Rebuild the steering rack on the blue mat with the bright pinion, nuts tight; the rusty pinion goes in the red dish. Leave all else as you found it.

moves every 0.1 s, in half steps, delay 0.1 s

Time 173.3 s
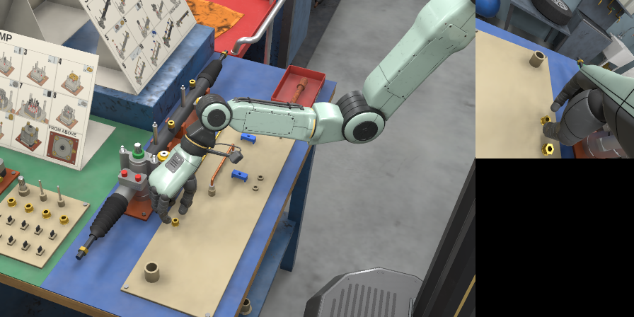C543 R476773494500600500423500436012t519534649i521578650m508553589r486548579e581723529

R500526500
R500508500498502500500
hold
R500498502500500500500
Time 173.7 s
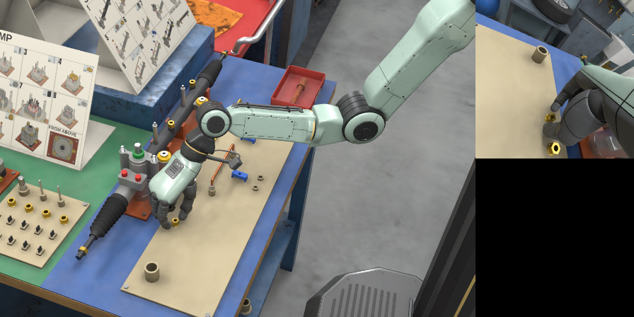C543 R476777494500600499423500437012t519534649i521578650m508553589r486548579e581724529

Rt500502500i500499500
R500500500t500505500i500496500
Ri500492500
Rt500505500i500496500
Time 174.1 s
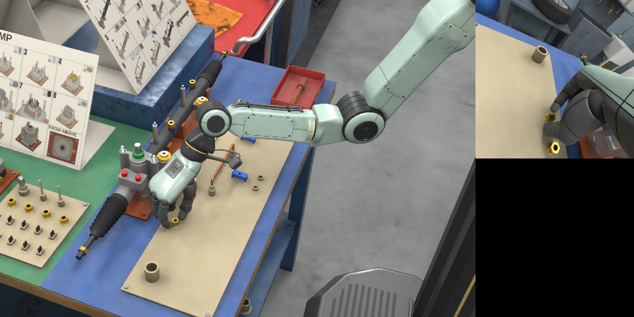C543 R476777494500600500423500436008t519537649i521576650m508553589r486548579e581724529

Rt500504500i500495500
Rt500504500i500497500
Rt500501499i500497499
Rt501506498i501493498m500500498r500500498
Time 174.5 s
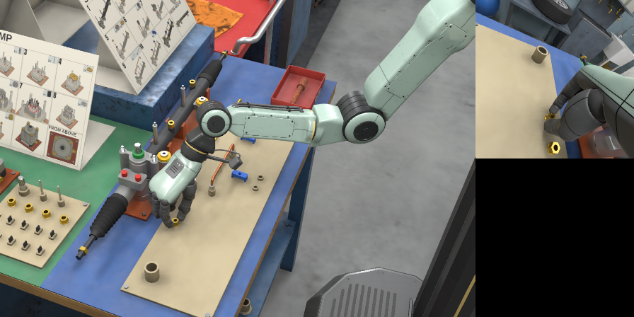C543 R476777494500600500423500436003t519540649i521572651m508553589r486548579e581724529

Rt501511496i502489496m500499496r500500496
Rt502512496i502489496
R500496500t502512496i502489496m500500496r500500496
R500478500m500500496r500500497
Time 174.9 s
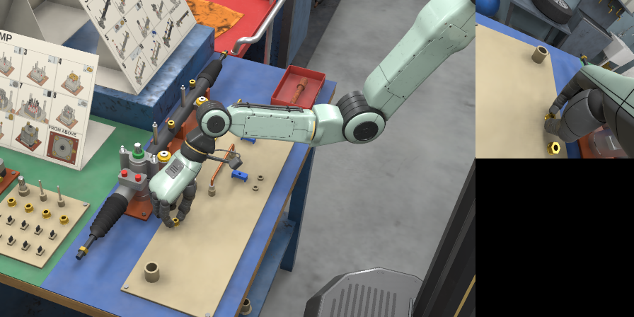C543 R476777494500600500423500436001t519541648i522570650m508552586r486548576e581724529

R500462500t501511497m500500496r500500497
R500472500m500500496r500501497
R500490500
Rm500500496r500501497
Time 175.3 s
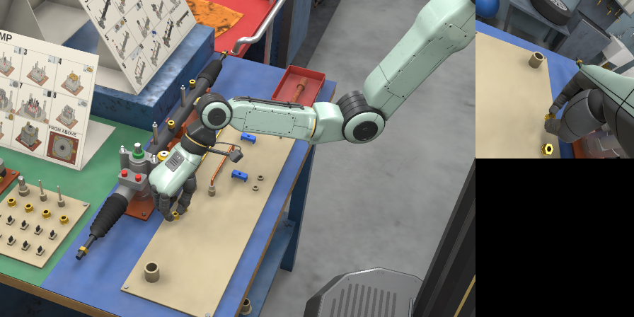C543 R476771494500600500423500436001t519541648i522570650m508552581r486549572e581723529

hold
R500496502t502512497m500500497r500501497
R498476504
R496450506m500501498r500502498
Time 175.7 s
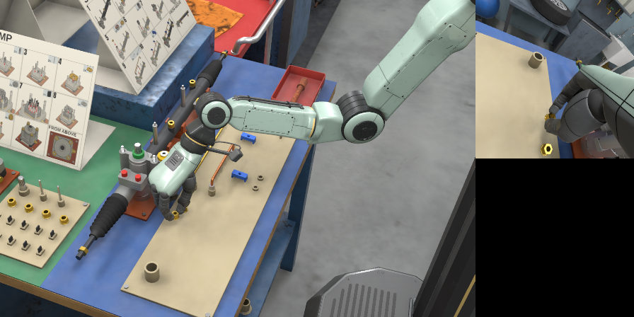C543 R476770495500600500423500436001t519541648i522570650m508553577r486550569e581723529

R489430515
R483418525
R476416535500500500500
R472420544
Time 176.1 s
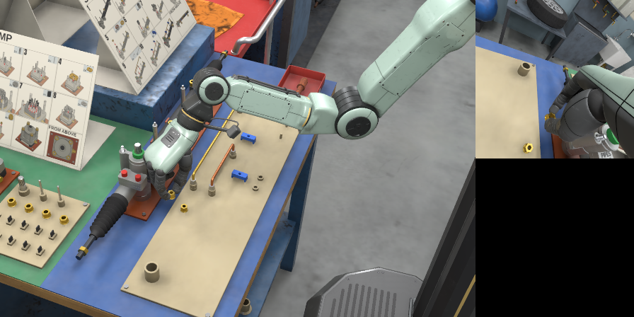C543 R473755499500600500423499436001t519542648i522570650m508553576r486552567e577721530

R468424548500500500500
R466428548500500502500
R468448548
R472470544
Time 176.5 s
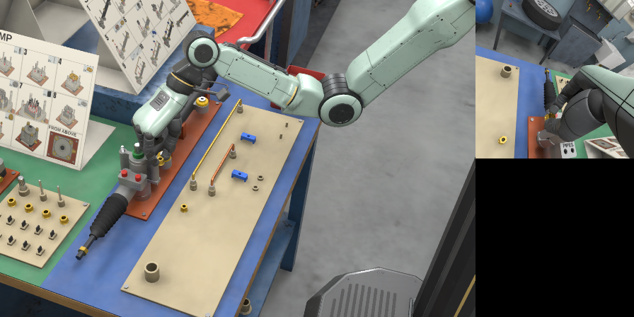C543 R466739509498600499423498436001t519542648i522570650m508553576r486552567e568715533

R481498529
R491518513
R498518502
hold
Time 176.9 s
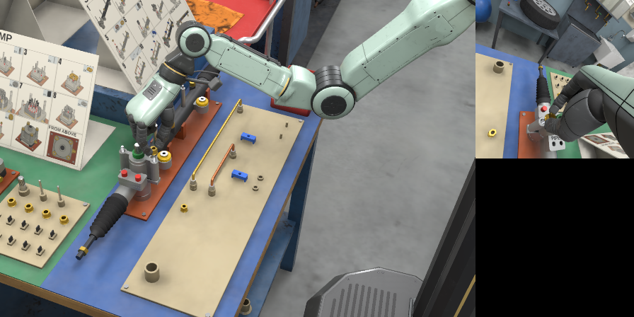C543 R463739514499600499423499436001t519542648i522570650m508553576r486552567e564712536

hold
hold
R500508500
R500516500
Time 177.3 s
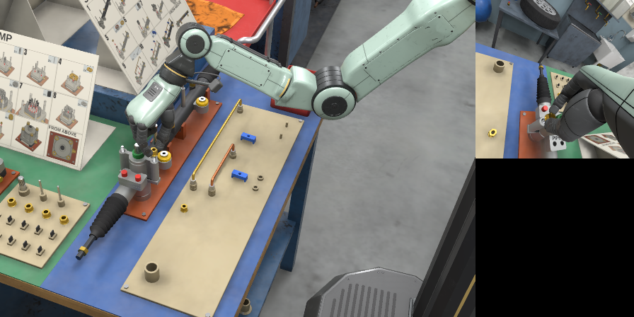C543 R463739514499600500423499437001t519542648i522570650m508553576r486552567e564712536

R500518500
R500516500
hold
hold
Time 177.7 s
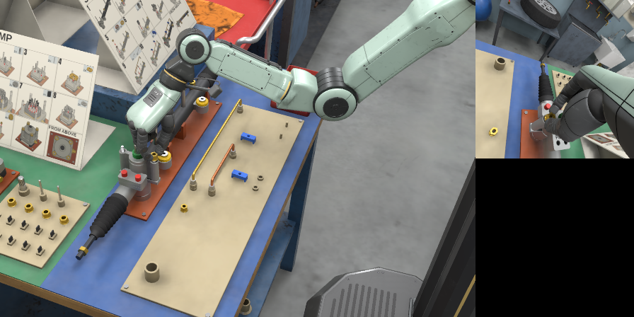C543 R463743514499600500423499436001t519542648i522570650m508553576r486552567e565713536

R500502500
Rt503511497m500501500
Rt502509498i501492498
Rt501503499i501497499m499500500
R500504500t499500500i500501500m500499500
Rt500499500
Rt500499500
Rt500499500i499501500
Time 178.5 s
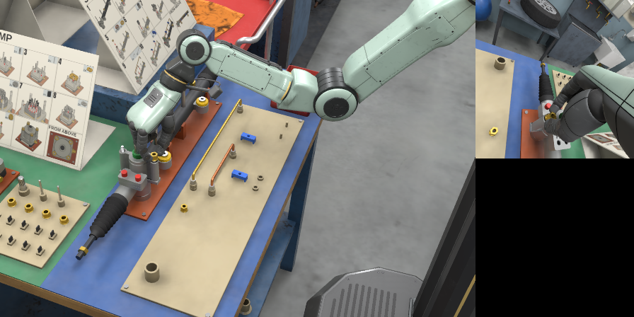C543 R463743514499600500423499436004t519540649i522572650m508553576r486552567e565713536

Rt500497500i499503500
Rt500492500i499508500m500500502r500498503
Rt501489500i499510500m500499505r500497507
R502498502t501488500i499512500m500499510r500497508
R504498504t500489500i499512500r500498507
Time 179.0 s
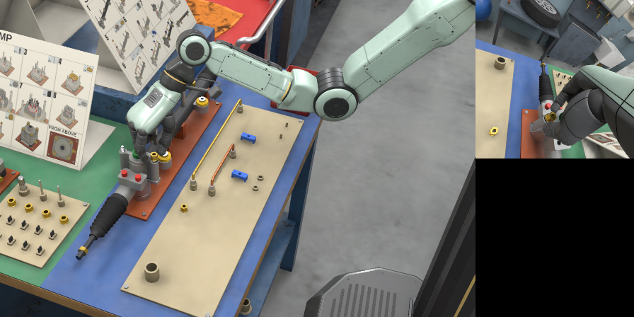C543 R463744514499600500423499436014t519533649i521579650m508553578r486550570e566713536

R508500506t500489500i499512500m499500508r500500506
R508502508t500492500r500500504
R508502508500500498500
R510500507m500500501r500500501
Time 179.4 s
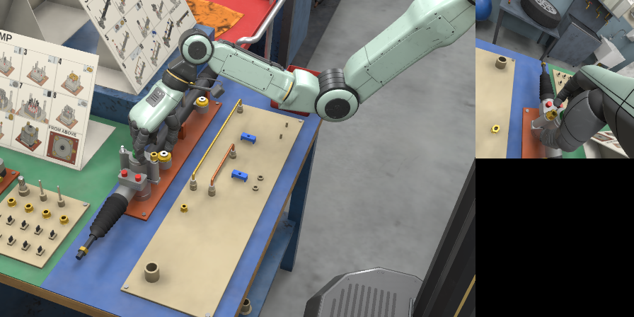C543 R464743515499600500423499437034t519520649i519593650m508552588r486548579e567714537

R510502505t500499500
R508502506m500500501
R504500504
hold
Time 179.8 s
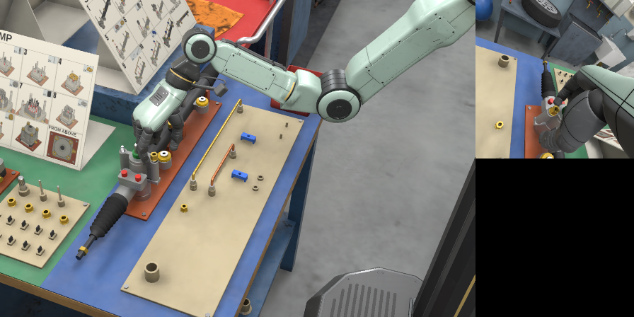C543 R466744517499600499423499437036t520518649i519594650m508552589r486548580e568715537

hold
R508496508502502498500
R515490515
R507492520
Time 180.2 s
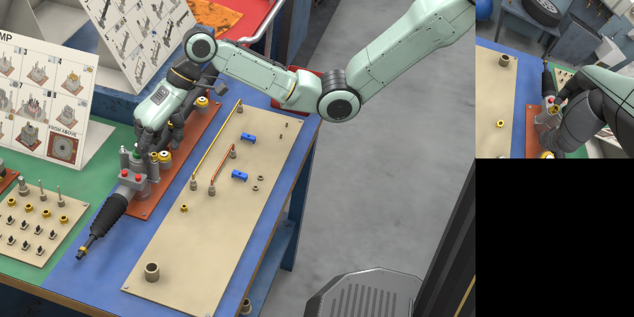C543 R467744517500600500422500437036t520518649i519595650m508552590r486548580e568716537

R499496522
R503498526i501494500
R515500527i501493500
R531502514i501492500
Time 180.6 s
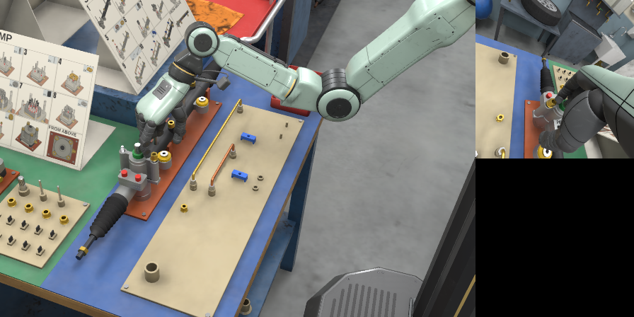C543 R468742521500600500422500437039t520518649i519600650m508552590r486548580e569716539

R538504498i501491500
R527502477
R508502464i501499500
R488502469i500502500
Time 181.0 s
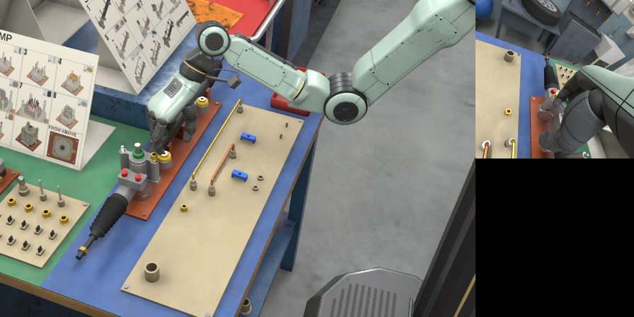C543 R474743522500600500422500437035t519518649i520591650m508552590r486548580e573719539

R475502481i499504500
R472498499i499505500
R477498513i498507500
R479498523i497508500
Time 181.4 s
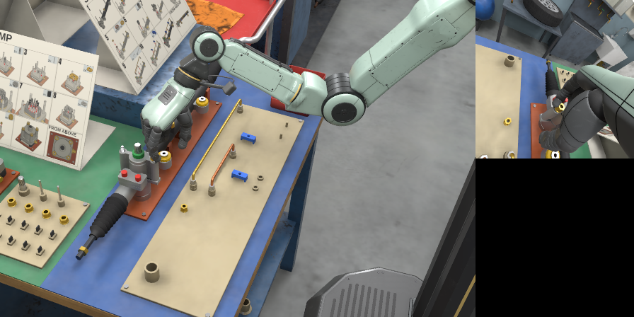C543 R471743517501600500423501437034t519518649i521590650m508552590r486548580e570717537

R484498531i496506500
R498500534i497499500
R514502533i499496500
R531502514i500495500
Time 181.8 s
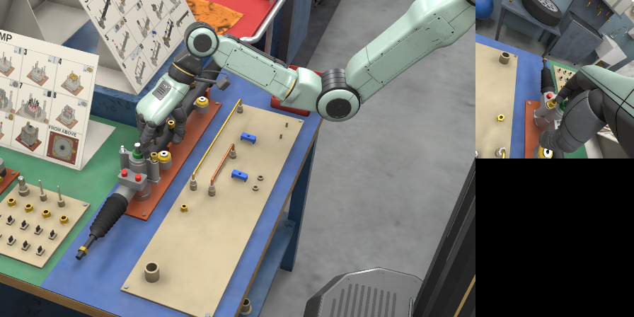C543 R468743522501600500422501437039t519518649i518601650m508552590r486548580e569716539

R536502494i501495500
R523502475i501496500
R506502464
R486502469
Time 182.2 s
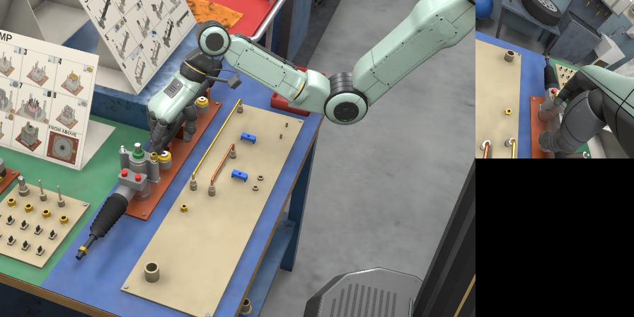C543 R474743522500600500422500437036t519518649i519593650m508552590r486548580e573719539

R475500481i500503500
R472498497i499508500
R473498511i498510500
R475498521i497511500
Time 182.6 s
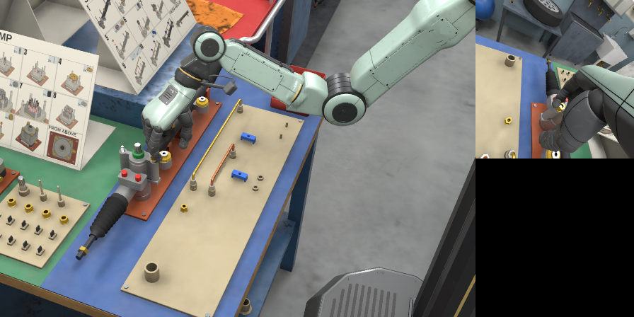C543 R471743517501600500423501437033t519518649i521587649m508552590r486548580e571717537

R480498531500502502500i496512500
R492500540i496506500
R510502536i497498500
R529500517i499495501
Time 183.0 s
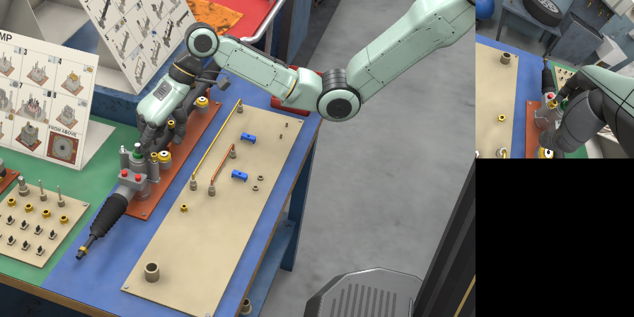C543 R468743521500600500423500436041t519518649i518603649m508552590r486548580e569716539

R536500494i501495500
R525502473i502495500
R508504462i501497500
R486502467i501499500
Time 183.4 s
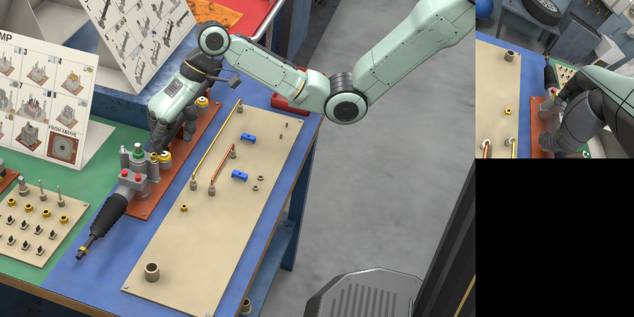C543 R474743522500600500422500437036t519518649i519594650m508552590r486548580e573719539

R473500479i500501500
R470498498i500505500
R475496513i499507500
R479496523i498508501
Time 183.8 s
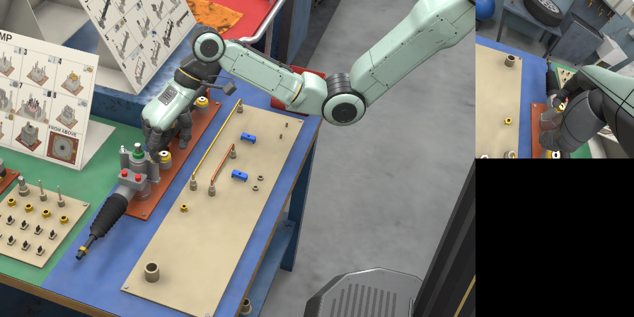C543 R471743517501600500423501436033t519518649i522589649m508552590r486548580e571717537

R482498531i497508501
R492500538i496502500
R510502536i497496499
R529502517i498493499
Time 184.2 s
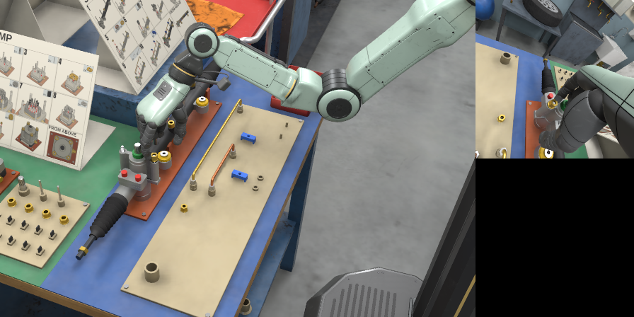C543 R468743521500600500423500436040t519518649i519603650m508552590r486548580e569716539

R538500494i500494500
R525500475i501496500
R508502462
R486502467
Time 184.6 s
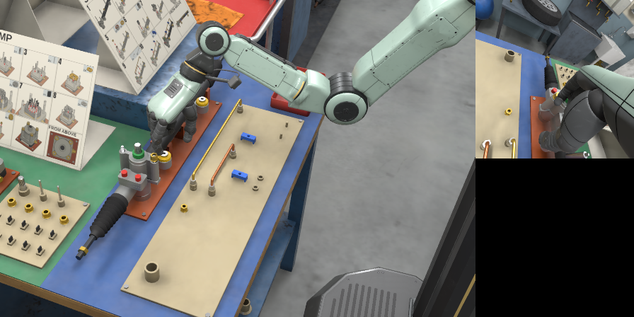C543 R474743522500600500422500437036t519518649i518594650m508552590r486548580e573719539

R473502481
R472498499i500503501
R477498513i499505501
R479496525
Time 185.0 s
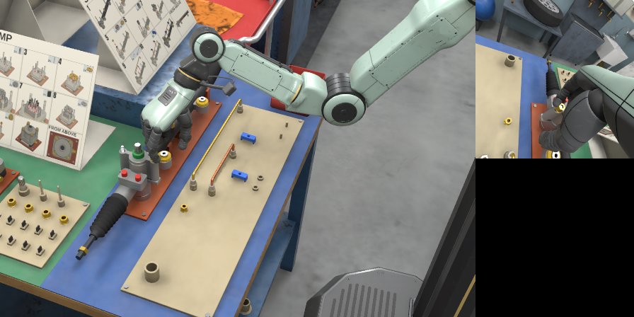C543 R471743517501600500423501436035t519518649i521591650m508552590r486548580e571717537

R484498531i497503500
R498500534
R514502531i499495499
R531502516i500493499
